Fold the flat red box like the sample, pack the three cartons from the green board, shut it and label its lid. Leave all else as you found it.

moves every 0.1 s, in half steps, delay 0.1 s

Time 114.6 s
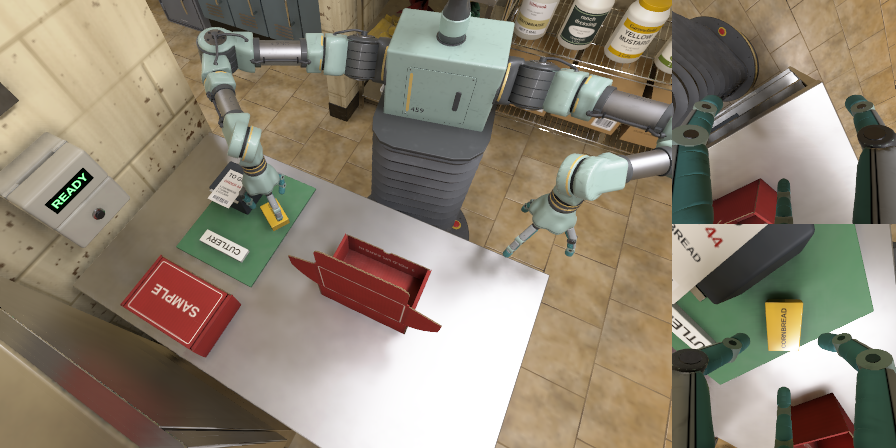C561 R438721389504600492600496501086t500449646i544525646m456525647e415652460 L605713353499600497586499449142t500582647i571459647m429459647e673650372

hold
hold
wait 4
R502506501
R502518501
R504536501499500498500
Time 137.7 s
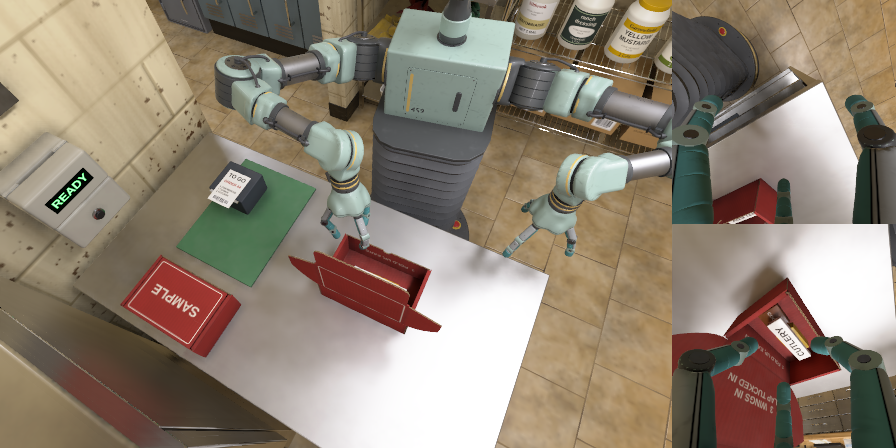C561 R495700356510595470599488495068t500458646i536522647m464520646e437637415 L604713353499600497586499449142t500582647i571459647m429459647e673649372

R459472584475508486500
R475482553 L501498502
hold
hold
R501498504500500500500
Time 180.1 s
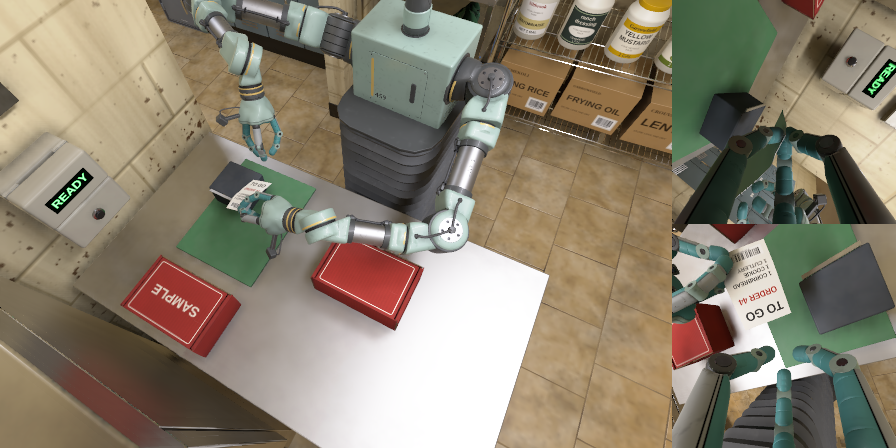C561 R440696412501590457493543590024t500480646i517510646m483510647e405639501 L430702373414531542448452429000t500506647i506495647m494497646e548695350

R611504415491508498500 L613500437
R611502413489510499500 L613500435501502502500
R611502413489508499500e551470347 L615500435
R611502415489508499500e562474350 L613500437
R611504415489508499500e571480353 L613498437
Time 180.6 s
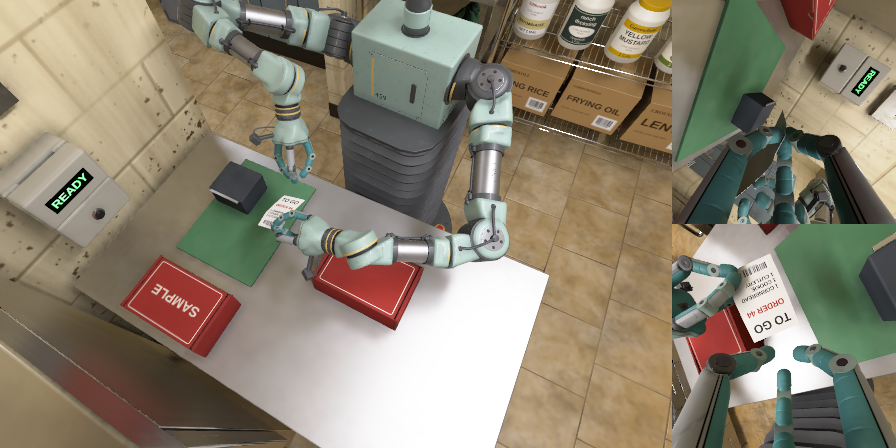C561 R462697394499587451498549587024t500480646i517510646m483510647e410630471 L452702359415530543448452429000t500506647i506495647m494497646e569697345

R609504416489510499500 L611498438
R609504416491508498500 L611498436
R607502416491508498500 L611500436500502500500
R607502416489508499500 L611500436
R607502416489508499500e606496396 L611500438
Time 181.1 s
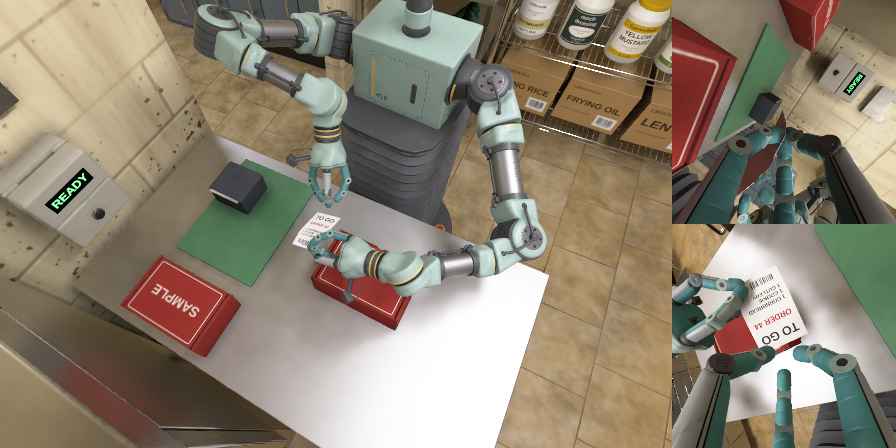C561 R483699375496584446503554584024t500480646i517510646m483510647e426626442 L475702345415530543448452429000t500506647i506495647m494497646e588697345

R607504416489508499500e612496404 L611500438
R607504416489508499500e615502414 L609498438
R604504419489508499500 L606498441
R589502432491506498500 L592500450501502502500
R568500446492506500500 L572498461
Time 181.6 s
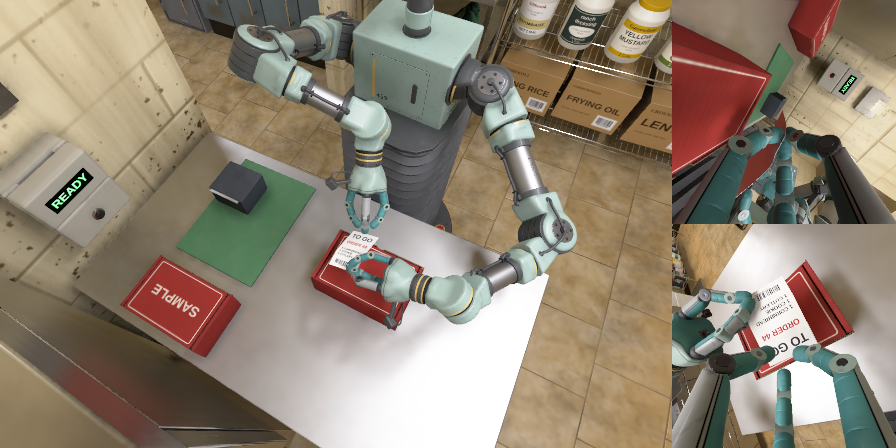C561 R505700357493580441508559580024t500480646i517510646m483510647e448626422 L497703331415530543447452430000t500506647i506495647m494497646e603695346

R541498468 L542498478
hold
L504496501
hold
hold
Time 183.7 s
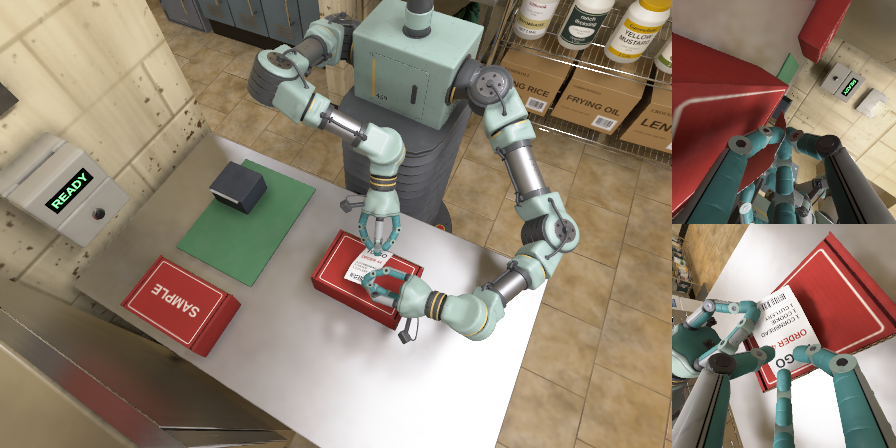C561 R510710348492579439510562578024t500480646i517510646m483510647e457635413 L503712326415529544447452430000t500506647i506495647m494497646e606697348

R494536493 L499510504
R497532497
R498532499
R498530499
R498528501
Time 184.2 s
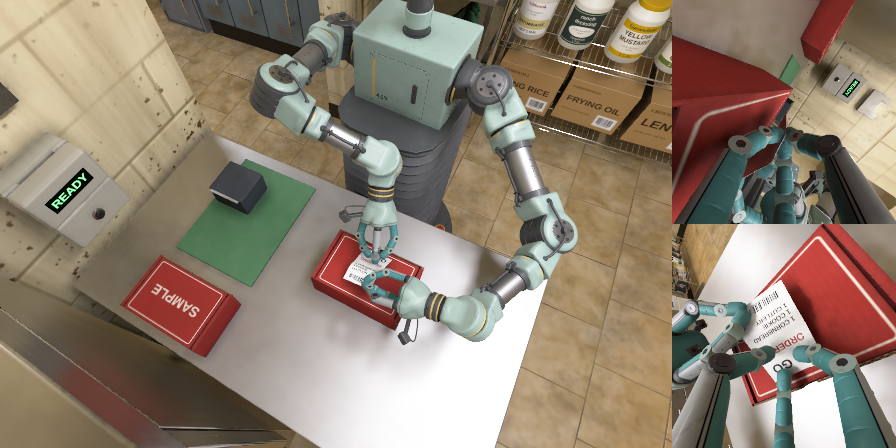C561 R509718346492579439510562578024t500480646i517510646m483510647e457641411 L503714326415529544447452430000t500506647i506495647m494497646e606698348

R496518501
hold
R497508503 Lt500487492i482512487m515508490
Re503504497 Lt500485491i480513486m516509488
Ri501504502m500504501 Lt500484490i479514484m518511487
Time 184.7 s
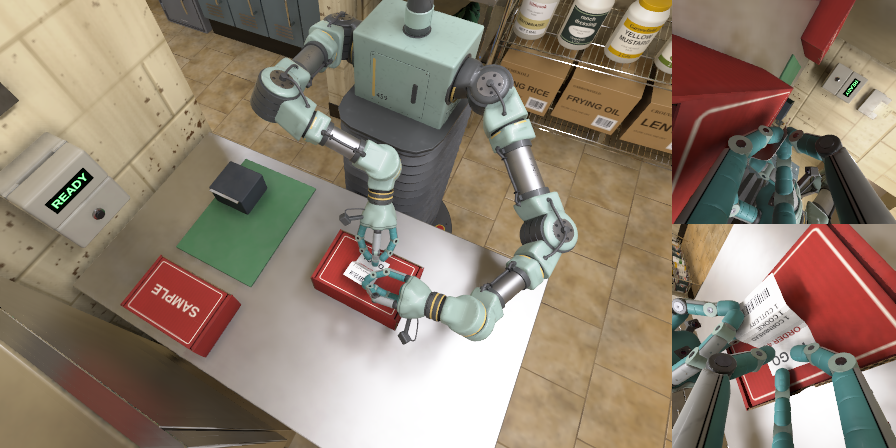C561 R509720346492578439510562578022t500480646i517507645m483507646e457643410 L504714327415529544447452430000t500506646i506495647m494497646e606698348

Ri501505502
Ri501506502m500505502
Rm500506502 Lt500487492i481512486m515509489
Ri501507502 Lt500498496i493506493m504503495
Ri501508503m499507502 Lt500511499i507498498m492496500
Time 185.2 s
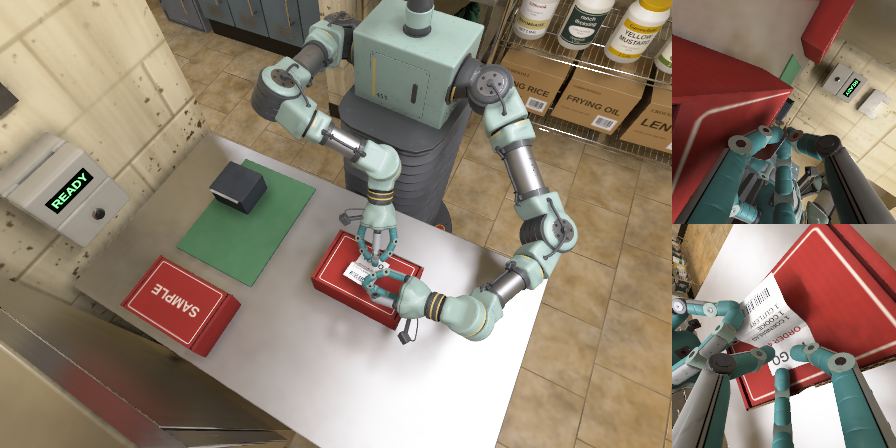C561 R509720346492578438510562578022t500480646i517507646m483507646e457643410 L504714326415529544447452430000t500506646i507495647m495496645e605698348

Lt500515501i511495500m487493502
Ri501509503m499508502 Lt500515502i512493501
R499506502 L502500499499500498500t500508501i511494501
Ri502509502m500508502 Lt500502500i510494500
Ri503509502m500508502 Lt500499500i509495500m499499500
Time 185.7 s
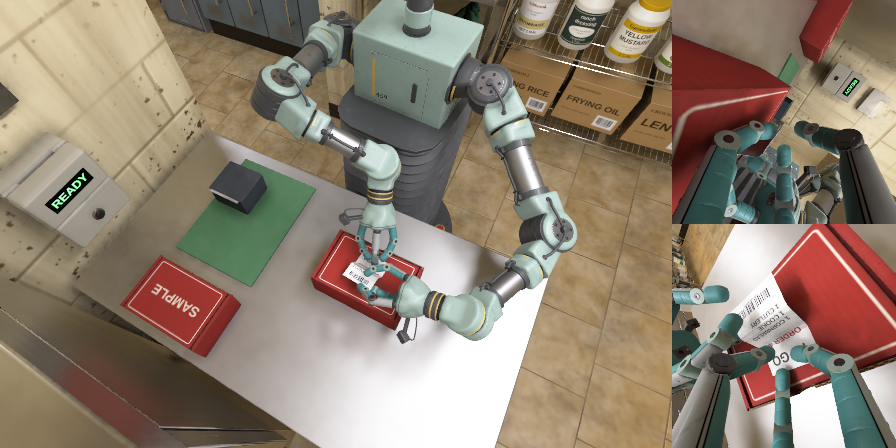C561 R509720346492578438510562578022t500480646i516508646m482508646e457642410 L503713327415529544447452430024t500522647i515491646m482490647e605698348

Ri503510502m500508502 L503506495
Rm500509502 L499506490i509496501
L498506484i509496502
Ri503510502 L494506479
L492506477
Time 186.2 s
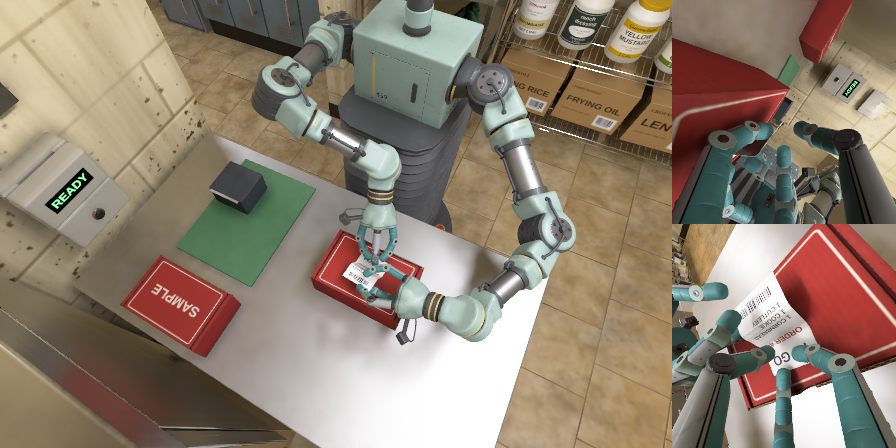C561 R509720346492578438510563577023t500480646i517509646m483509647e457643410 L502712326415530544447452430027t500521647i518487646m482489647e604697348

L489506476i508500501
L490506478i507501501
Ri503510502m498509501 L488506480i507502501
L492502479498500501500
L501496481497500497500i505502500
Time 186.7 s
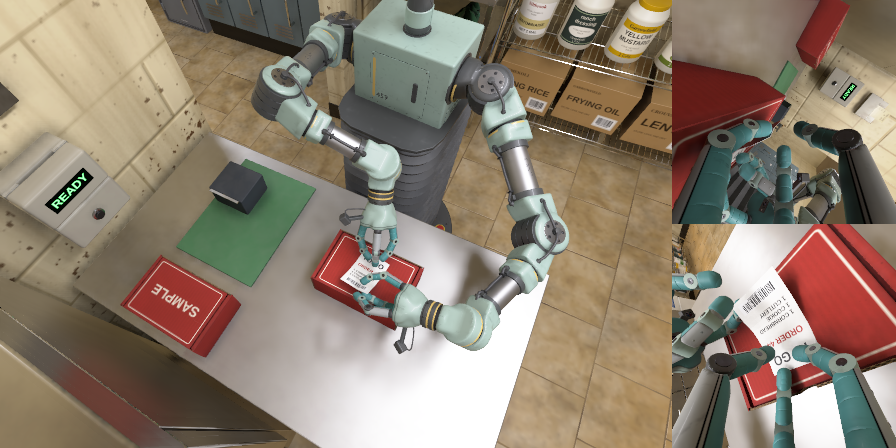C561 R509720346492578438510562577023t500480646i517509646m484510646e457642410 L500712321415530544447453430028t500521647i521488647m482489647e599696346

Ri503510503m498509502 L511488480496500493500
L523478479495500489500i502501500
Ri503510503 L525476485495502489500i498500500
L517482493i495500500
L508490500496500495500i495500500
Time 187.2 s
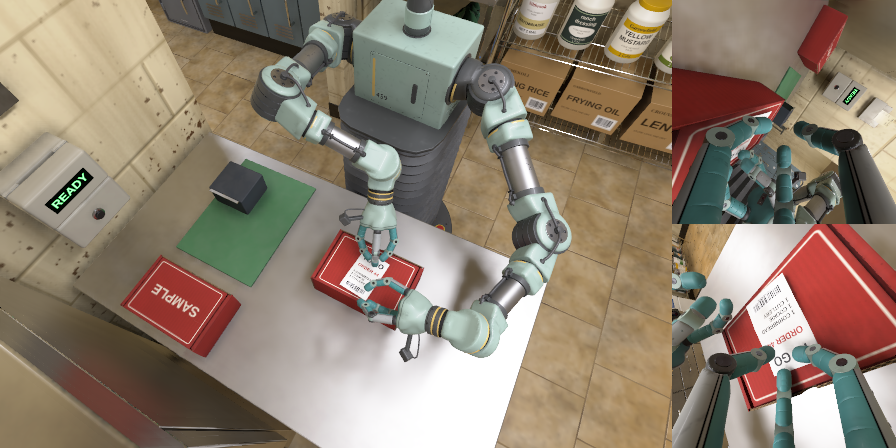C561 R509720346492578438510562578023t500480646i517510646m483510646e457642410 L503710316417536543444454431029t500521647i523489647m482489647e598692344

L502494501i496500499
Ri504510503
hold
L499496504
R499498504i504511503m498509503 L504484505499496498500
R496490501 L510472507498490494500
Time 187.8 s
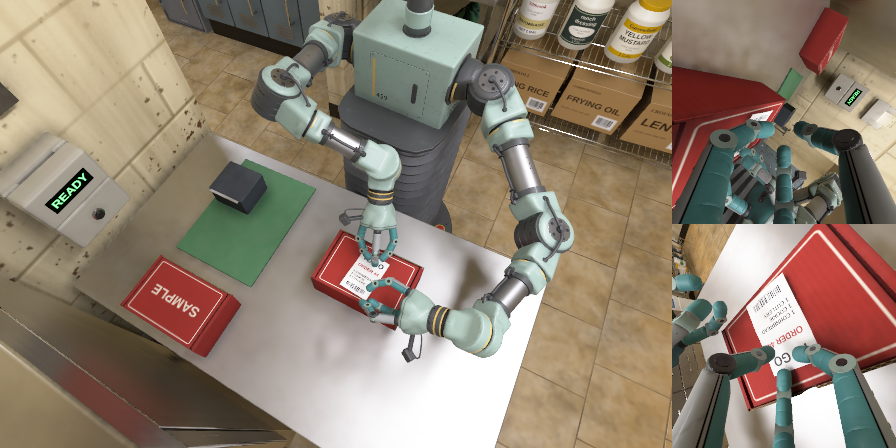C561 R509720346492578438510562578023t500480646i517510646m483510646e457642410 L504709316418538542443454432026t500521647i518489646m482489647e599691344

R484486480 L537468513497480490500
R472490460 L564472520499474488500
R472498460i504506502m498504501 L586480526498470486500
R482508474i503504501m500502500 L595484528498468486500
R491518490i502502501 L599486528498468486500
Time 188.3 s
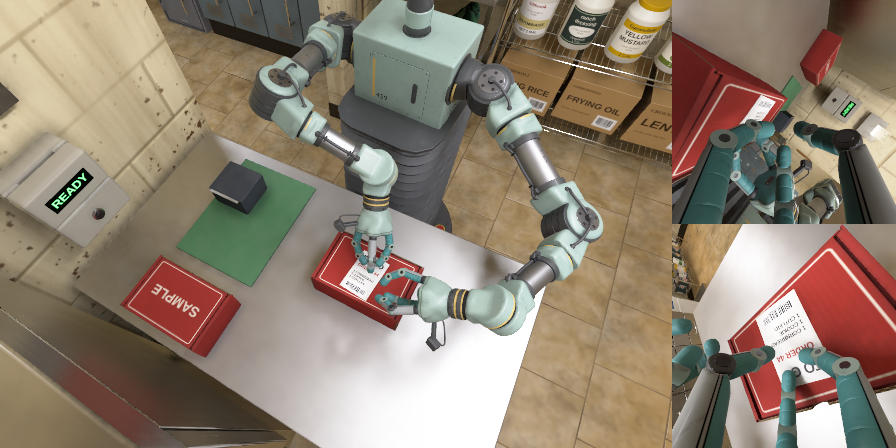C561 R506718340492579439510562578031t500480646i517518648m482517648e456643411 L514705318415544529451457424026t500521647i518489646m482489647e613688348

R495522497i502500501m499497499 L599486528496468487500
R496522499i502500501m500499500 L599488528498468486500
R496516499i503500502m499499500 L599488526499466488500
R496504499i505500502m498499501 L599488526499466488500
R494492493i505501503 L596490525497466490500
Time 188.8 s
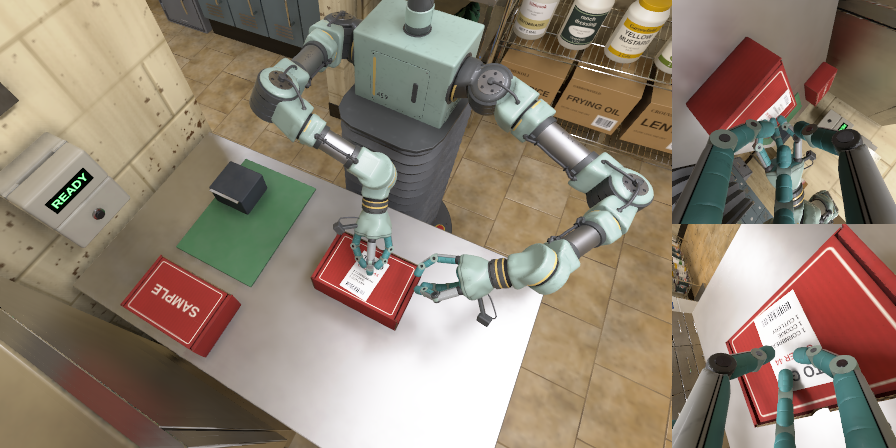C561 R505719340492579439510562578023t500480647i516511646m483511646e456644410 L535703322415553508467459415026t500521647i518489646m482489647e637679360

R483486476i506502503 L581490523497472490500
R474486458 L564490522498478492500
R475494461m500499500 L538492516
R484504480i499499499 L519494509499494498500
R495512495i497498498 L505496505
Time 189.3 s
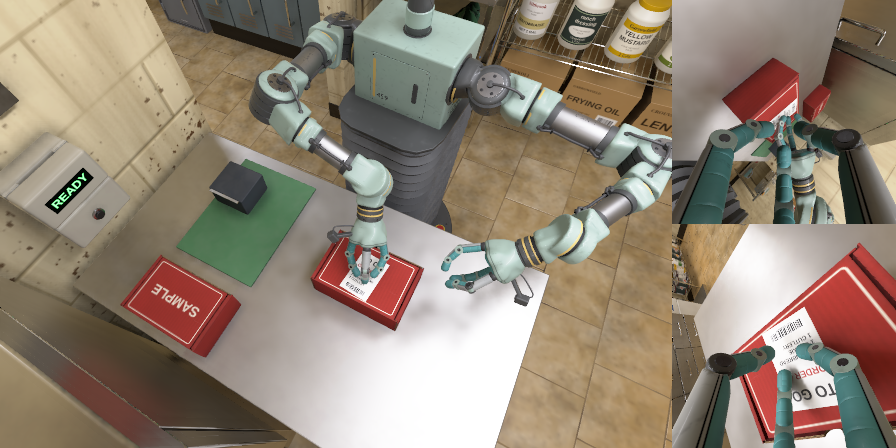C561 R502718334492579439510562578028t500480647i521512649m482511647e455645410 L550701325418557493479459411026t500521647i518489646m482489647e652668374

R498516501i497498498
R501514502i497499499
R501508502i498501500m500501500
R501496502
R497484497i499504501m500504501e506490500
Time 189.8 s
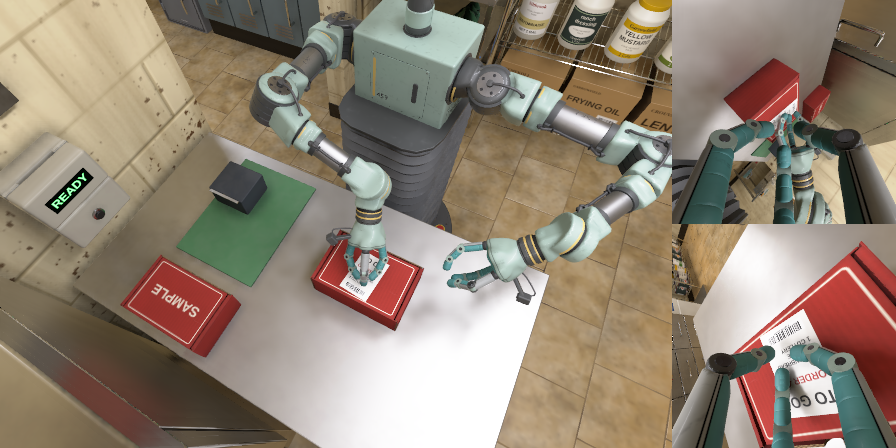C561 R502720333492579439510562578022t500480647i517507646m483507646e455647410 L550701325418557492480459411026t500521647i518489646m482489647e653668375

R485482477m499504501e506496498
R474484459i500503500e505504496
R477494463i501500500m499500500
R486504479m500499500
R494512493 L499498504
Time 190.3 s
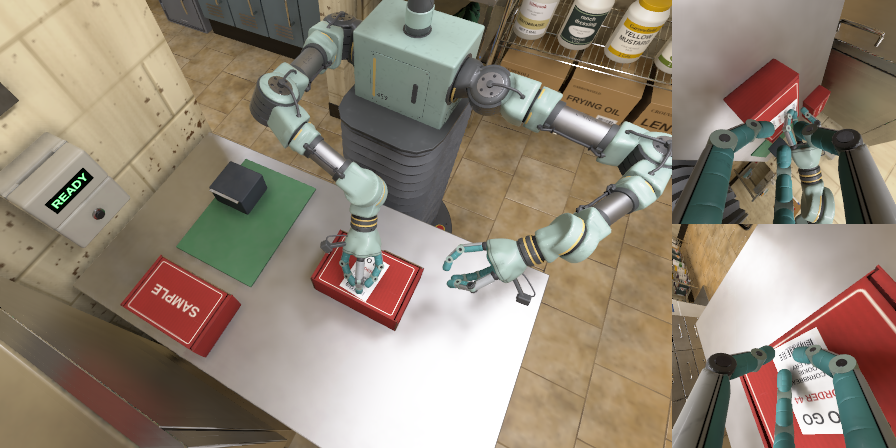C561 R498718328492579439510562578024t500480647i516510646m482511646e455646410 L550701325418557492480459411026t500521647i518489646m482489647e653668375

R498514501
R499512502
Ri501501501
Ri501503501m500503501
hold
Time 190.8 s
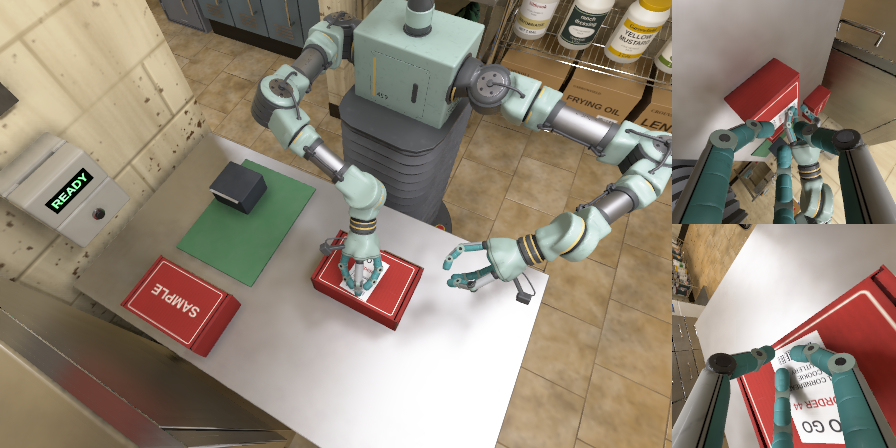C561 R498720327492578439510562578022t500480647i516507645m483507646e455648409 L550701326418557492480459411026t500521647i518489646m482489647e653668375

Ri502504502m499504502
Ri502505502m499505502
Ri503506503m498506502
Rm498507502
R499496502t500492500i511512502m489512502 Lt500508500i507496500m493496500
R499478502t500490500i515514502m486514502 Lt500509500i508495500m492495500
R499456511i517514502m485515502 Lm493496500
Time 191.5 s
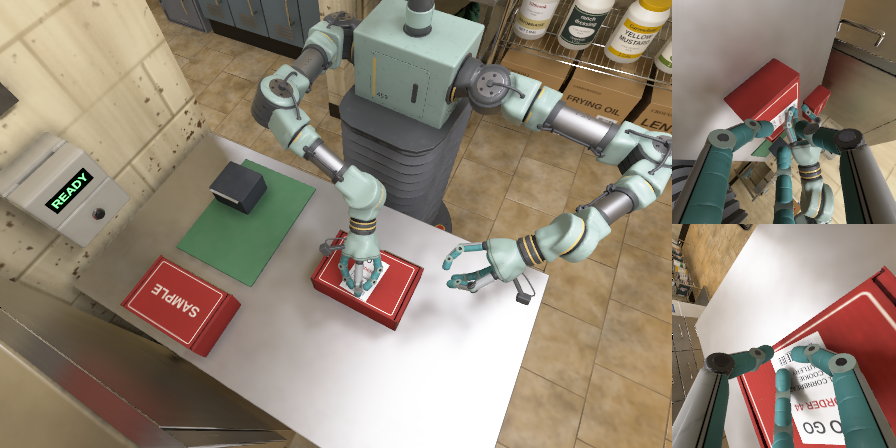C561 R498719327492578439510562578028t500476647i518510645m482510646e455648409 L550702325418557492480459411033t500525647i521488646m479488647e653668374

R494434524i514511501m487511501
R488424547i505502500m495502500
R480434576i497496499m502495499
R471450597i494494499m505494499
R466462609i495495500m505495500
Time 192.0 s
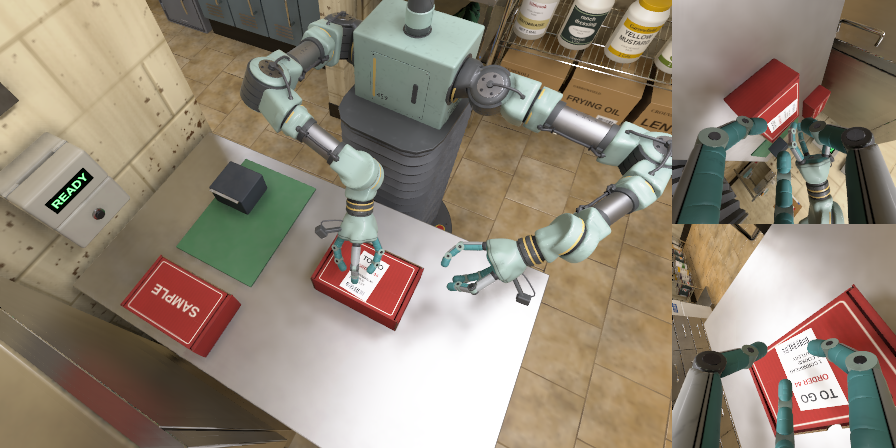C561 R496708334492579439510562578052t500470647i531519647m470519647e452639414 L550701325418557492480459411044t500530647i526485646m474485647e653668375

R467466611i497497500
R467466613e448452560
R470466614
R468466615
R471470606
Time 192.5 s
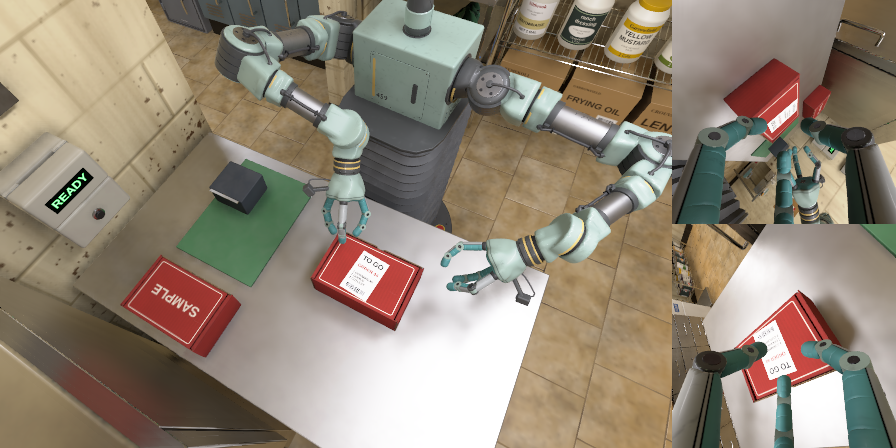C561 R490701357492578438510562578045t500470647i527515647m473516647e440629426 L550702325418557492480459411044t500530647i526485646m474485647e653668375

R475474588
R482482561
R489488534
hold
hold
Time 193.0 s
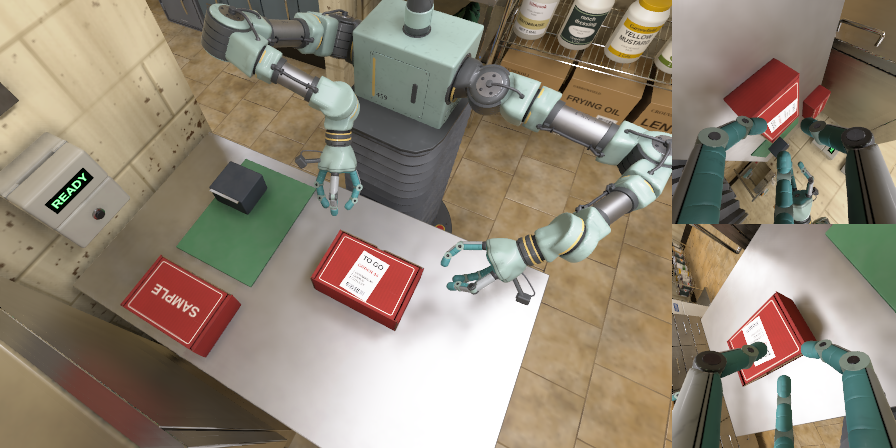C561 R486697371492579439510562578045t500470647i527515647m474515647e433624436 L550701325418557492480459411044t500530647i526485646m474485647e653668375

hold
hold
hold
hold
hold
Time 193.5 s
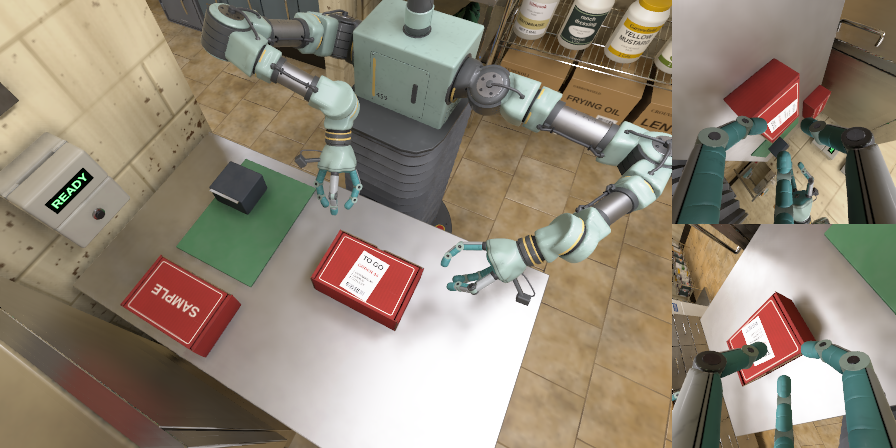C561 R486697371492579439510562578045t500470647i527515647m474515647e433623437 L550701325418557492480459411044t500530647i526485646m474485647e653668375

hold
hold
hold
hold
hold
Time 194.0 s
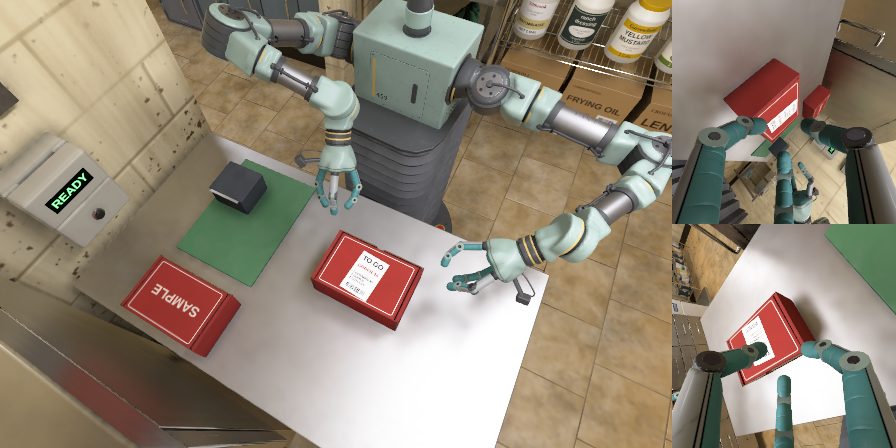C561 R486697371492579439510562578045t500470647i527515647m474515647e433623437 L550701325418557492480459411044t500530647i526485646m474485647e653668375

done
